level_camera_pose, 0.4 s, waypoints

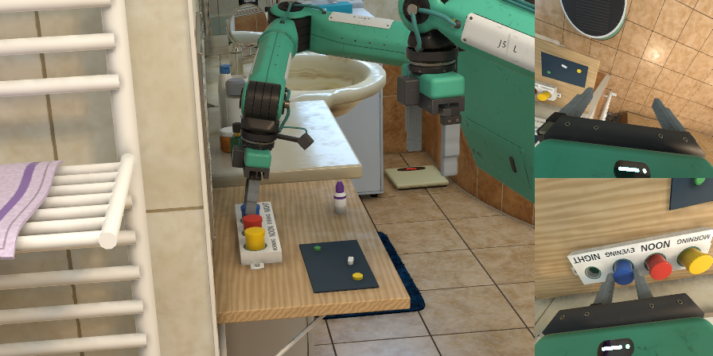R -63 605 1594, -17 99 -1, 7 0 -100, 35. L 210 381 1168, 0 100 0, 23 0 -97, 110. Camera 661, -2 33 94, 100 5 0
R484651648483599499507500400035 L553595542500600500523500403110

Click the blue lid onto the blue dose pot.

R484650648484599499507500400029 L552595542
